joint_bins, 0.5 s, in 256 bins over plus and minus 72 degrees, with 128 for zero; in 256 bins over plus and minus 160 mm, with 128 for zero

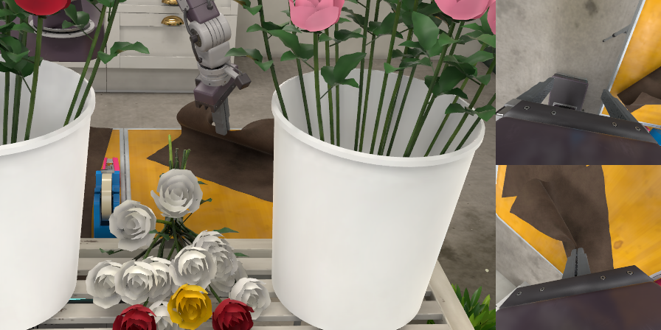R joints 43 48 95 28 43 -27, 415 -403 804, 19 26 -95, -57 -76 -32, 2. L joints -33 33 91 0 55 33, 405 -39 905, 0 0 -100, 0 -100 0, 110. Torso joints 597. Camera 171 -1939 1581, 17 86 -49, 99 -15 8

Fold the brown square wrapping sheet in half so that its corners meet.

140 148 119 144 130 100 7 128 128 128 128 128 128 255 128
